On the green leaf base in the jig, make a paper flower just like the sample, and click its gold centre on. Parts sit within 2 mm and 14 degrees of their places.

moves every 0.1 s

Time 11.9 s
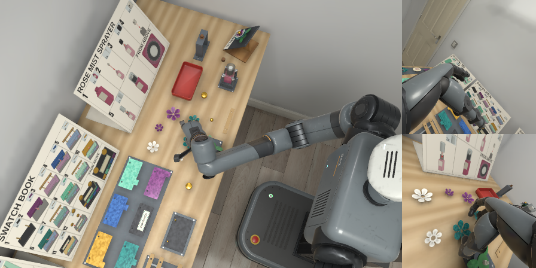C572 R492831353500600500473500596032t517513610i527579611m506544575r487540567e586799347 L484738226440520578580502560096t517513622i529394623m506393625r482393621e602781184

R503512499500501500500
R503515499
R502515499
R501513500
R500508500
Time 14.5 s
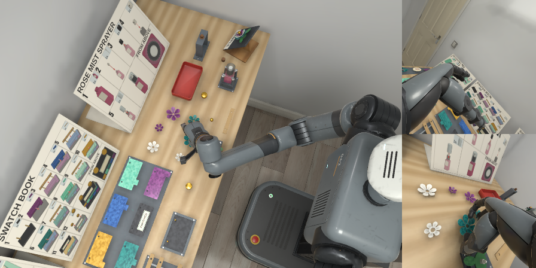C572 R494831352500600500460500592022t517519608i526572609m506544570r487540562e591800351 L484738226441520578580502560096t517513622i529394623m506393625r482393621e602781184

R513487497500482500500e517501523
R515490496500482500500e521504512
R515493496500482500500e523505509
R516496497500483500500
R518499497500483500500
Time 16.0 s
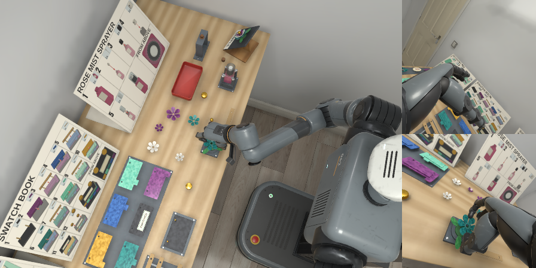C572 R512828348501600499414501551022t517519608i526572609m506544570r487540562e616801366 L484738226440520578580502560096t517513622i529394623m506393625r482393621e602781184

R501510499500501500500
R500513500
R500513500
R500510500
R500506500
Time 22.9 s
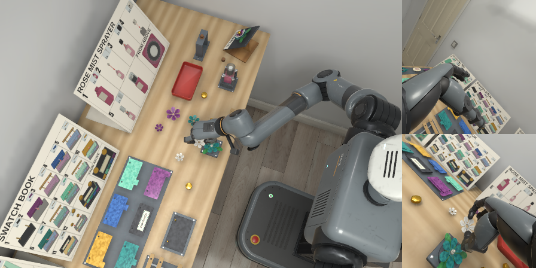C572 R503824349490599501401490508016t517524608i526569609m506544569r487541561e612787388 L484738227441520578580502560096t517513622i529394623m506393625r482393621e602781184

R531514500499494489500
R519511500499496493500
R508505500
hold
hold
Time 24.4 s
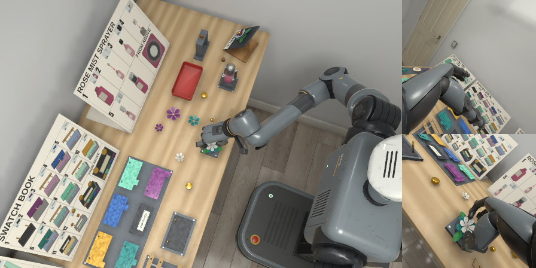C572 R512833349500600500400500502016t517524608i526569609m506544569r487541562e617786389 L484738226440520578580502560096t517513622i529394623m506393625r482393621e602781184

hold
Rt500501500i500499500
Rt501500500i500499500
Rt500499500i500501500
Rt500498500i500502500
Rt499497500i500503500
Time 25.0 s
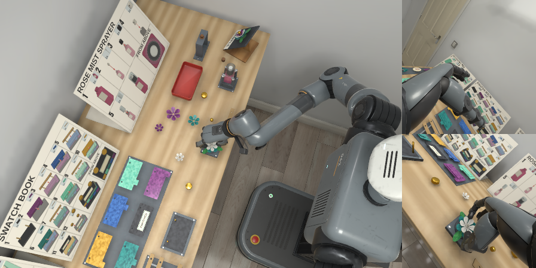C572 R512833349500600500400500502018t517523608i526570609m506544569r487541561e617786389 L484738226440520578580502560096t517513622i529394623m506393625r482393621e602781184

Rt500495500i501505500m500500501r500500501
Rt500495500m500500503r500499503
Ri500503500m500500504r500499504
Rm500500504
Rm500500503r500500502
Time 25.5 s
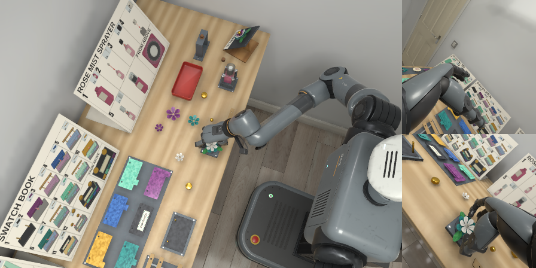C572 R512833349500600500400500502026t517517608i527575609m506544573r487540565e617786389 L484738226440520578580502560096t517513622i529394623m506393625r482393621e602781184

hold
Rr500500501
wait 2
R499490500500501501500
R494482502501503503500t500501500i500499500
R481481508501506507500
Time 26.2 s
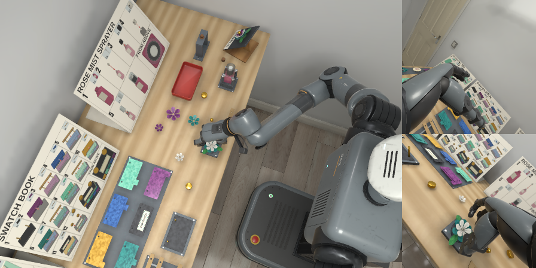C572 R510828349497600500400497505026t517517608i527575609m506544574r487540566e616786389 L484738226440520578580502560096t517513622i529394623m506393625r482393621e602781184

R467486513501509510500
R462491516501511512500t500501500e484508490
R462493516500512512500e484509487
R459495516499514509500t500503499i500497499e477509484
R457497517498515505500t500501500i500499500e467506483
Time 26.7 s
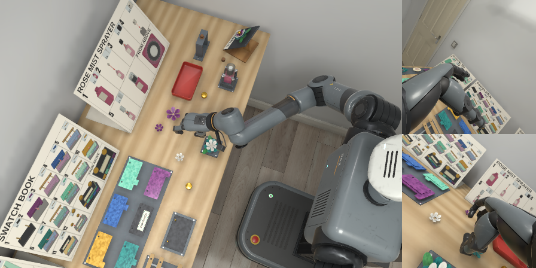C572 R488824358479598503406479527022t517519607i526573608m506544574r487540567e607790383 L484738227440520578580502560096t517513622i529394623m506393625r482393621e602781184

R456501517497514498500t500502500i500498500
R457504516496513492500t500500501i500500501
R458507515497512489500t500499500
R460511514497511488500t500499500i500501500
R467513511498508490500
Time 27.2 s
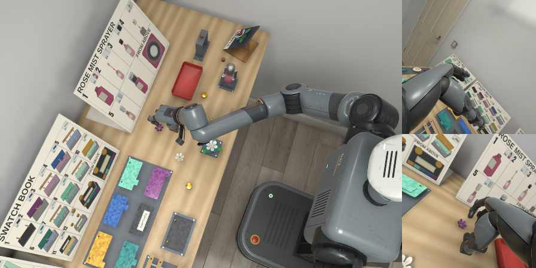C572 R466828366496600500413497549023t517519608i526573609m506544574r487540567e581786373 L484738226440520578580502561096t517513622i529394623m506393625r482393621e602781184

R476512508499505493500
R488508505500503497500
hold
R500500501
hold
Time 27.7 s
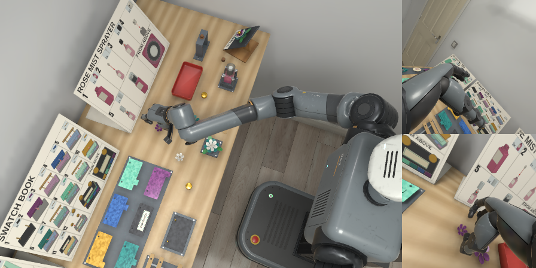C572 R462830368500600500415501552023t517519608i526573609m506544574r487540567e572782369 L484738226440520578580502560096t517513622i529394623m506393625r482393621e602781184

R500501500
R500506501
R501512502500501500500
R501516502
R501516501
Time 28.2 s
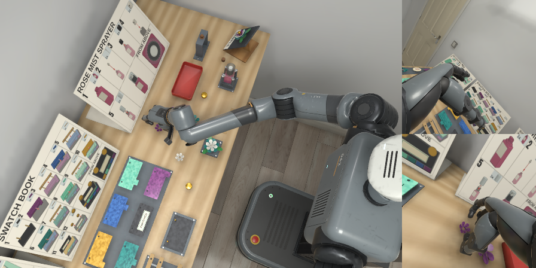C572 R462836369501600500415501553023t517519608i526573609m506544574r487540567e573783368 L484738226440520578580502560096t517513622i529394623m506393625r482393621e602781184

R500512501
R500508500
R500504500
hold
hold
Rt500503500i500497500
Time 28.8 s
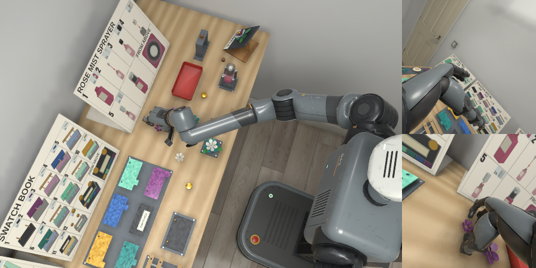C572 R462839369500600500415500553023t517519608i526573609m506544574r487540567e573783367 L484738226440520578580502560096t517513622i529394623m506393625r482393621e602781184

Rt500509500i499492500
Rt500512500i499488500
Ri499490500
Rt500506500
Rt501495498i500499498
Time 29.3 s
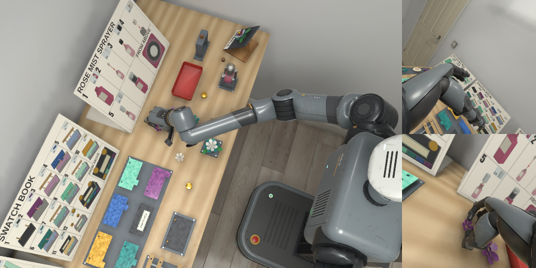C572 R462838369500600500415500553010t516528609i525564610m506544574r487540567e573783367 L484738226440520578580502560096t517513622i529394623m506393625r482393621e602781184

Rt501497498i500496497m500500497r500500498
Rt501499498r500500497
Rt501504499i500496499m500500497
Rm500500497r500500497
Rt501504499i500496499m500500497r500500497
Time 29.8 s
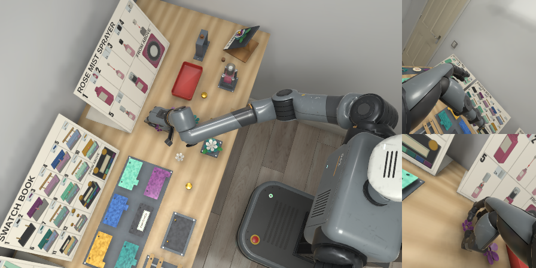C572 R462839369500600500415500553011t517526608i525563609m506544571r487540563e573783367 L484738226440520578580502560096t517513622i529394623m506393625r482393621e602781184

Rm500500497r500500497
Rt500502498m500500497r500500497
R501499500t500500499i500497499m500500497r500501498
R502490499500501502500m500500499
R506480498501501504500m500500501r500501501e511502511
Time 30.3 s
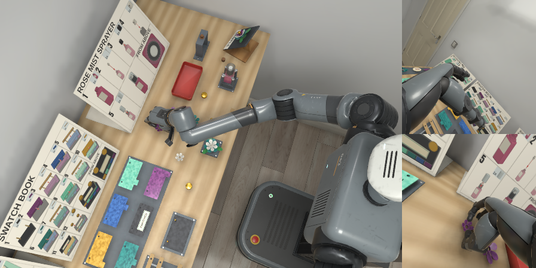C572 R462837368499600500415499553011t517526608i525563609m506544566r487541559e574784367 L484738226440520578580502560096t517513622i529394623m506393625r482393621e602781184

R518473494502500509500
R531471490502500514500
R540475487502501516500
R543480485502501516500t501502499i500496498
R545487483502501511500m500500499r500500499e548515506
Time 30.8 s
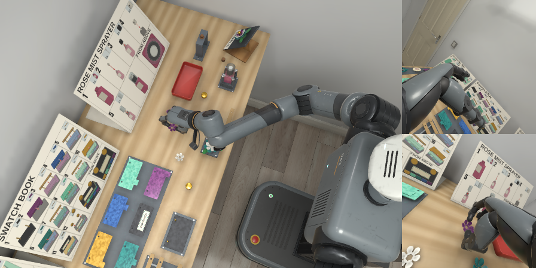C572 R478823363475597504419477553011t517526608i525563609m506544568r487541560e596793375 L484738227441520578580502560096t517513622i529394623m506393625r482393621e602781184

R545492482t500503499m500500498r500501498e540509505
R544497482499500495500i500495498
R542501483498500487500m500500498r500501498
R540507483497500483500m500501498
R539512484497500482500r500500498
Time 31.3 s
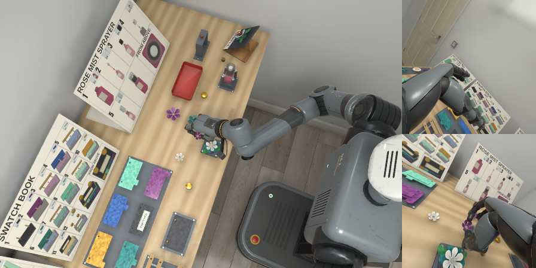C572 R501822353485599502417486554011t517526608i525563609m506545565r486543558e610796375 L484738226441520578580502560096t517513622i529394623m506393625r482393621e602781184

R531514487498500486500
R522513490499500490500e505501498
R512508495499500494500e501500500
R504503499
hold
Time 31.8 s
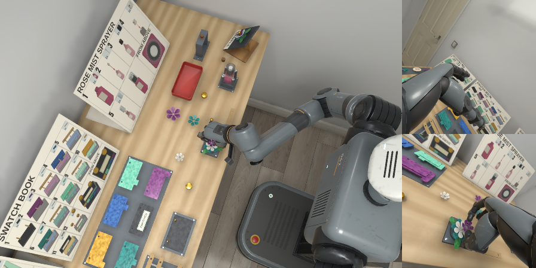C572 R512827349500600500416500555011t517526608i525563609m506545564r486542556e613797374 L484738226440520578580502560096t517513622i529394623m506393625r482393621e602781184

hold
R500502498500501500500
R499504497500502500500
R499507497
R500509499
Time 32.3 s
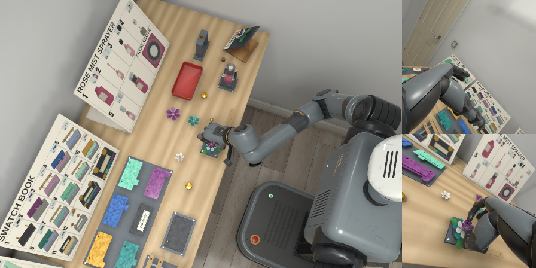C572 R512829348500600500417500556011t517526608i525563609m506545564r486542556e612798373 L484738226440520578580502560096t517513622i529394623m506393625r482393621e602781184

R501509500
R500507501
hold
R500501500
hold
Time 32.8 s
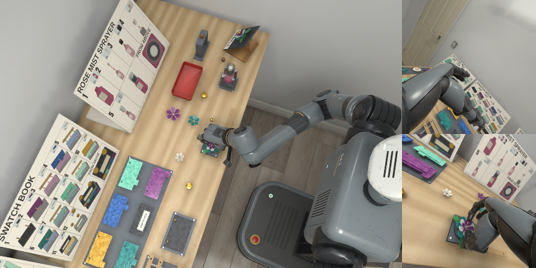C572 R512832348500600500417500556011t517526608i525563609m506545564r486542556e613798373 L484738226440520578580502560096t517513622i529394623m506393625r482393621e602781184

hold
Rt501502499i500496498
Rt500501499i500499499
Rt500499500i500501500
Rt500498500
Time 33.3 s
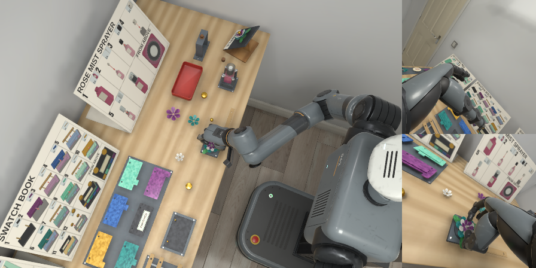C572 R512832348500600500417500556011t517526608i525563609m506545564r486542556e613798373 L484738226440520578580502560096t517513622i529394623m506393625r482393621e602781184

Rt500497500i500502500
Rt500497500i500503500
Rt500495500i501508500m500500502r500499502
Rt500495500m500499505r500499505
Ri501506500m500498507r500499505
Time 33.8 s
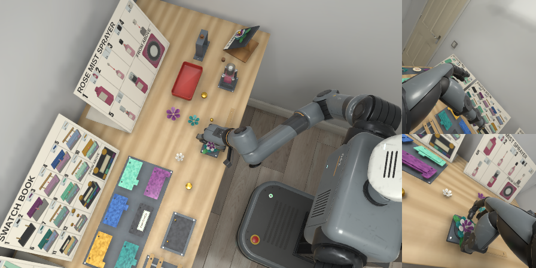C572 R512832348500600500417500556020t517520608i526570609m506545566r487541559e613798373 L484738226440520578580502560096t517513622i529394623m506393625r482393621e602781184

Rt501500500i500502500m500499507r500499506
Rm500500505r500499505
Rt500502500i500499500m500500503r500499504
Rm500500502
Rr500500501
hold
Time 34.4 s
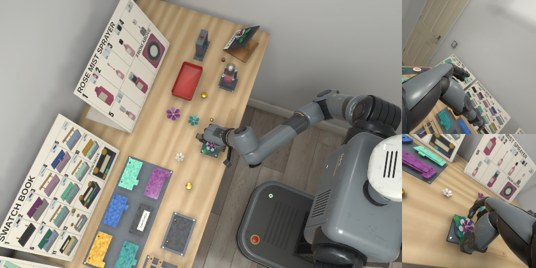C572 R512832348500600500417500556020t517521608i526571609m506544574r487540566e613798373 L484738226440520578580502560096t517513622i529394623m506393625r482393621e602781184

R500498500500501500500r500500501
R500490502
R500483507500503500500t501502500i500497500
R501488524500508500500t501502499i500498499
R502496540500513500500t501506498i500494498m500500498r500501498e505496508
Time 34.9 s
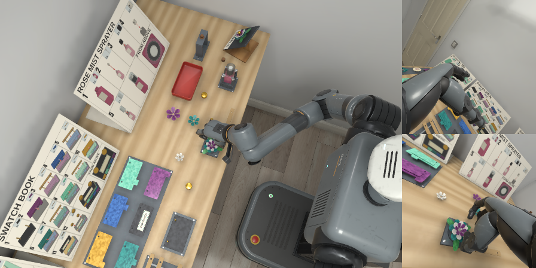C572 R512827353500600500421500561017t518522608i526569609m506544575r487540567e613798374 L484738226440520578580502560096t517513622i529394623m506393625r482393621e602781184

R502503549500515500500t500504500i500497500m500500501r500501500e506495509
R501506548500515500500t500503499i500496499m500500499r500500499e505496506
R501506540500512500500t499498501i500500501m500500501r500500501
R501504528500507500500t499500500i500498500
R501503515t500505499i499494498m500500498r500500498
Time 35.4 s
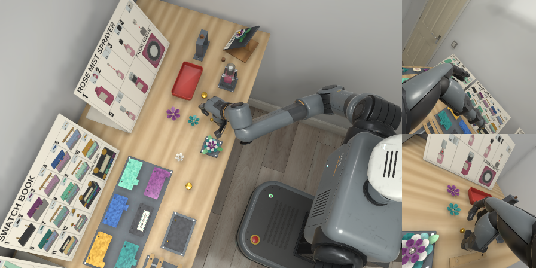C572 R513829375500600499437501577012t517525607i526565608m506544575r487541566e616796377 L484738227440520578580502560096t517513622i529394623m506393625r482393621e602781184

R501501505501501500500t500501500i500501500m500500501r500499500
Ri500503501m500500501r500500501
hold
R500501499
R500507499
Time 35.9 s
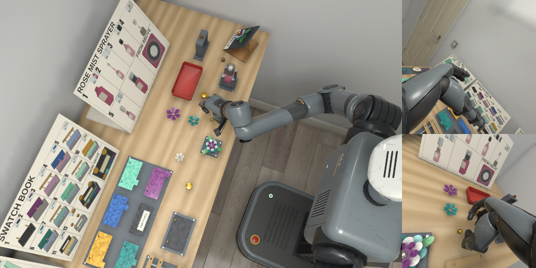C572 R513830376500600500437500578012t517527607i526566609m506544575r487541567e616795377 L484738226440520578580502560096t517513622i529394623m506393625r482393621e602781184

R501513499
R501516499
R500516499
R500513499
R500509500
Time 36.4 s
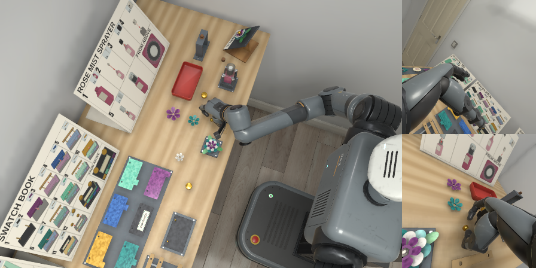C572 R513837376500600500437500578012t517527607i526566609m506544575r487541567e617796376 L484738226440520578580502560096t517513622i529394623m506393625r482393621e602781184

R500505500
hold
hold
Rt500502500i500497500
Rt500505500i499495500
hold
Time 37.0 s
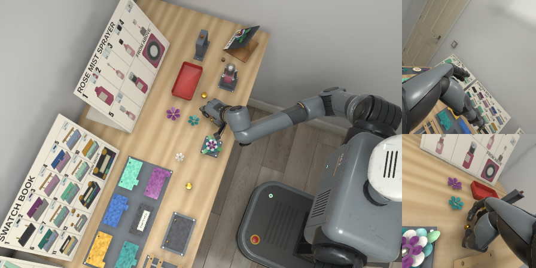C572 R513838376500600500437500578007t517529607i525563609m506544575r487541567e617797375 L484738226440520578580502560096t517513622i529394623m506393625r482393621e602781184

Ri499495500
Ri499495500
Rt500501500i499495500
Rt500502500i500495500
Rt500503500i500495500
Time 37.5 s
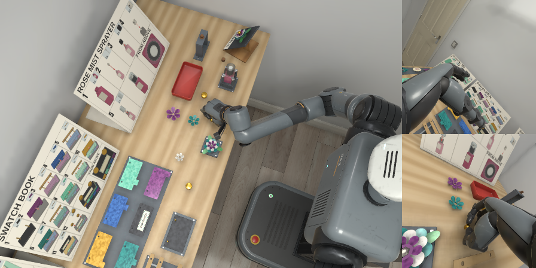C572 R513838376500600500437500578001t517532607i525556609m506544575r487541567e617797375 L484738226440520578580502560096t517513622i529394623m506393625r482393621e602781184

Rt500504500i500495500
Rt501501499i500498498r500500499
Rt501504498i500497497m500500497r500500497
Rt501506497i499495496
Rm500500497r500500497
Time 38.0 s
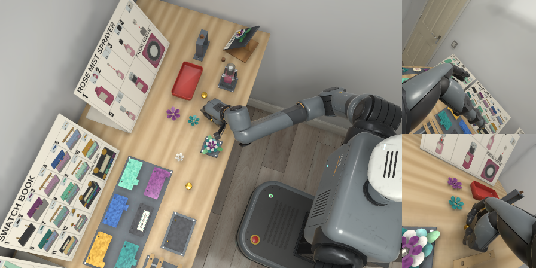C572 R513838376500600500437500578001t517532608i525555609m506544572r487541564e617797375 L484738226440520578580502560096t517513622i529394623m506393625r482393621e602781184

Rt501507497i499493496m500500497r500500497
Rm500500497r500500497
Rm500500497r500500497
Rm500500497r500500497
R500499500
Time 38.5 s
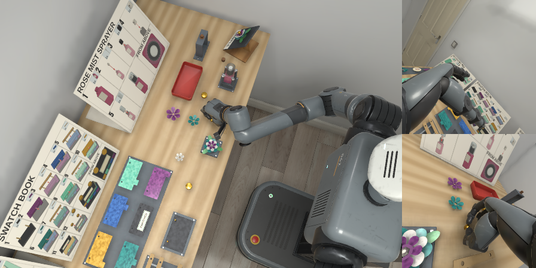C572 R513838376500600500437500578001t517532608i525555609m506544568r487541560e617797375 L484738226440520578580502560096t517513622i529394623m506393625r482393621e602781184

R500491500500499500500m500500497r500501497
R500482498500498500500
R500473489500493500500m500500497e497495508
R499469478500489500500m500501498r500501499
R498474469500486500500
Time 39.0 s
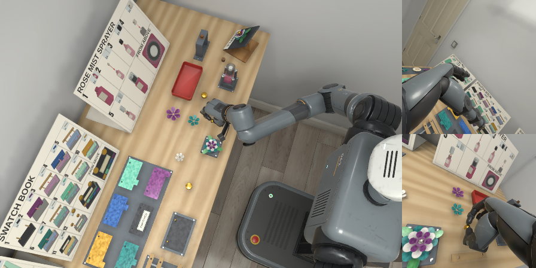C572 R513826370500600500428500570001t517532608i525555609m506544564r487542557e616795378 L484738227440520578580502560096t517513622i529394623m506393625r482393621e602781184

R498484463500485500500
R498494459500485500500
R498502460500486500500
R498507468500490500500
R498509477499493500500
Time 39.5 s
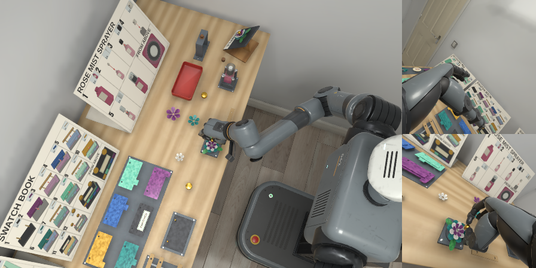C572 R512826350500600500414500551001t517532608i525555609m506545564r486542557e613796375 L484738226440520578580502560096t517513622i529394623m506393625r482393621e602781184

R499506489
R500502497e499499502
hold
hold
R500502500
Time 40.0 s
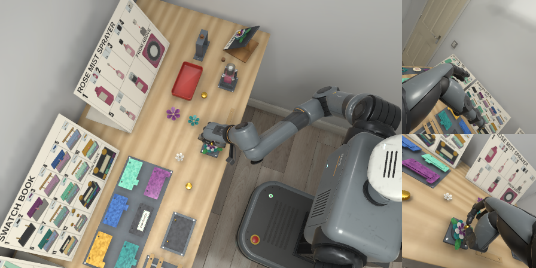C572 R511827348500600500413500549001t517532608i525555609m506545564r486542557e613796375 L484738226440520578580502560096t517513622i529394623m506393625r482393621e602781184

R500504500
R501506500
R501507501
R500507501
R500505500
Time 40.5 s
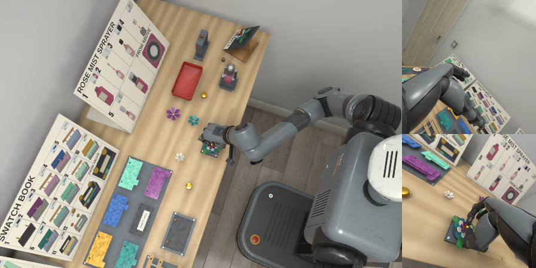C572 R512830348500600500413500549001t517532608i525555609m506545564r486542557e614797375 L484738226440520578580502560096t517513622i529394623m506393625r482393621e602781184

R500503500
R500501500
hold
hold
Rt503512494i499490494m500500501r500500501
Rt504518491i499484490
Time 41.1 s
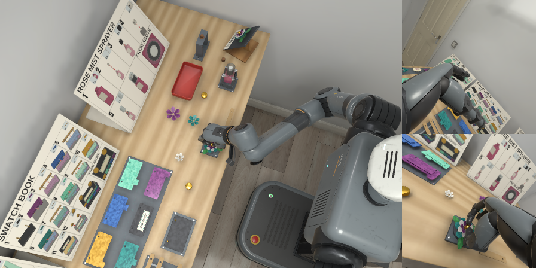C572 R512831348500600500413500549001t517532608i525555609m506545564r486543557e614797375 L484738226440520578580502560096t517513622i529394623m506393625r482393621e602781184

R500502500t504519490i499483489
R500505500t504520489i499482488m500500499r500500499
R500507500
R500508500
R501510500
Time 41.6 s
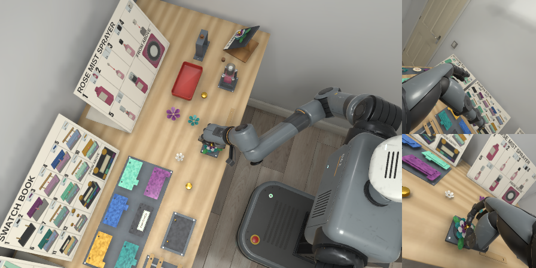C572 R511831348499600500413499549001t516533608i525555610m506545564r486542556e614797375 L485738226440520578580502560096t517513622i529394623m506393625r482393621e602781184

hold
hold
R500509501
hold
hold
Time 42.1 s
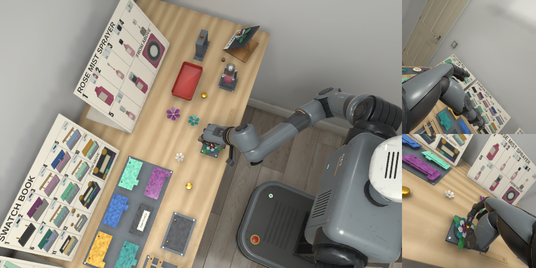C572 R511831348499600500413499549001t515533607i525555609m506545564r486542556e614797375 L485738226440520578580502560096t517513622i529394623m506393625r482393621e602781184

R501505501t507519491i499483489
R501500501t506517492i499485490
R501498501t506515493i499486491
R501496501t506514493i499487491
R501496500t505513493i499488492
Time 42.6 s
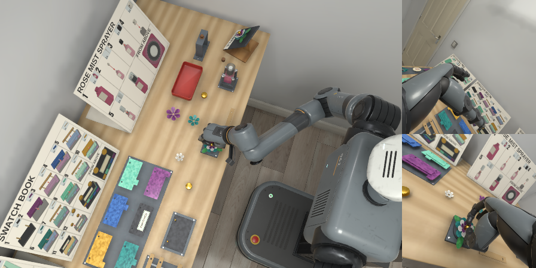C572 R512830348500600499413500549001t517533608i525555610m506545564r486542556e614797375 L484738227440520578580502560096t517513622i529394623m506393625r482393621e602781184

Rt504513494
Rt503512494i499488493
Ri499489493
hold
hold
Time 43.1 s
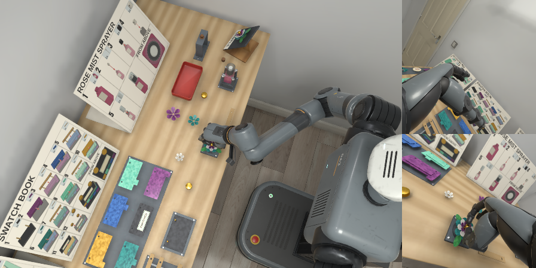C572 R512830348500600500413500549001t518533608i525555610m506545564r486542556e614797375 L484738226440520578580502560096t517513622i529394623m506393625r482393621e602781184

R499500500500492500500
R499501500500485500500
R499502500500482500500t502511494
R499502500500483500500e504488516
R500501500500489500500
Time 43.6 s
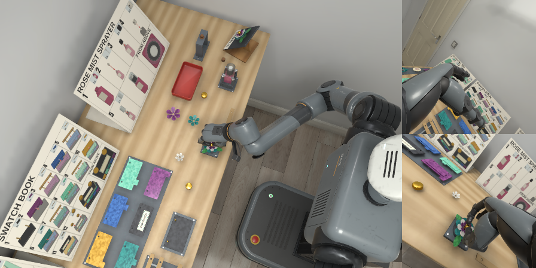C572 R511830348501600500404501527001t518533608i525555610m506545564r486542556e616793381 L484738227440520578580502560096t517513622i529394623m506393625r482393621e602781184

Rt501509496i499492495
Rt501503499i500497499
Rt500499500i500501500
Rt500498500
Rt500497500i500503500
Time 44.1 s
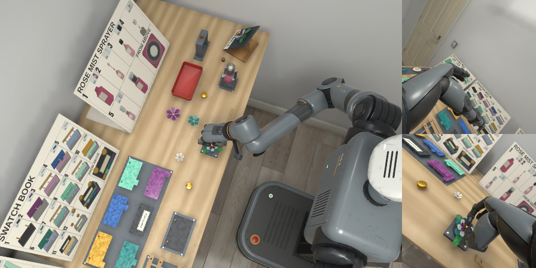C572 R511830348501600500403501524002t518532608i525555610m506545564r486542556e616792382 L484738226440520578580502560096t517513622i529394623m506393625r482393621e602781184

Rt500495500i501508500m500499503r500499503
Rt499492501i501511499m500499507r500498506
Rt499495500m500499507r500498507
Rt499499499m500500506r500499506
Ri500501500m500500505r500500504
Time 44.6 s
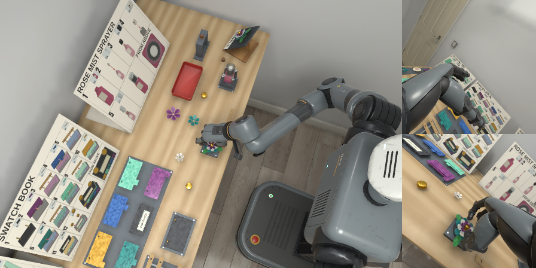C572 R511831348501600500403501524013t517525608i526567609m506543571r487540564e616792382 L484738226440520578580502560096t517513622i529394623m506393625r482393621e602781184

R500498500r500500503
R500490500501500502500
R501481501502500504500t500497500i500503500
R506478509504500508500t500494501i500506500
R510479517505500513500t500497500i500502500
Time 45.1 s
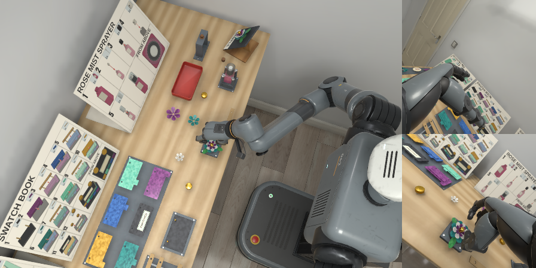C572 R512824350494600503403494524017t517523608i526570609m506543574r487540566e619791383 L484738226440520578580502560096t517513622i529394623m506393625r482393621e602781184

R512480520506501516500t500494500i500506500
R511482519507501516500t500498500i500502500
R510484517507500516500t500493501i501507501e533491503
R510486517507500516500t500498500i500502500e534491501
R510486517507500516500t500493504i500507504e534493496
